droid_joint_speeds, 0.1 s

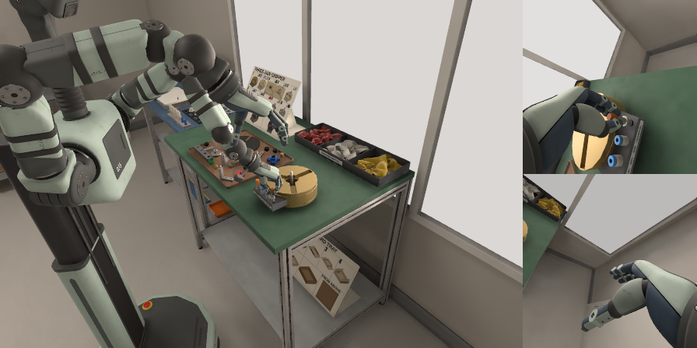R joints 168 24 26 92 45 -36 -29, 525 -250 458, 0 0 -100, 100 0 0, 81, tips 13 -10 103, 18 89 104, 3 89 105, -11 90 102. L joints 124 -11 22 99 25 14 11, 561 61 98, 5 5 -100, -100 4 -5, 4, tips 13 -30 104, 20 -45 105, 4 -47 105, -8 -36 47. Torso joints 797. Base. Camera 515 -851 762, 1 84 -54, 100 -6 -7

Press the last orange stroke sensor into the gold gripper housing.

[-0.01, -0.01, 0.00, -0.01, 0.00, 0.00, 0.00, 0.00, 0.000, 0.000, 0.000, 0.000, 0.000, 0.000, 0.000, 0.000, 0.000, 0.000, 0.000, 0.000, -0.08, 0.00, -0.03, -0.04, -0.02, 0.04, -0.01, 1.00, 0.000, 0.000, 0.000, 0.000, 0.000, 0.000, 0.000, 0.000, 0.000, 0.000, 0.000, 0.000, 0.000, 0.000, 0.000, 0.00]
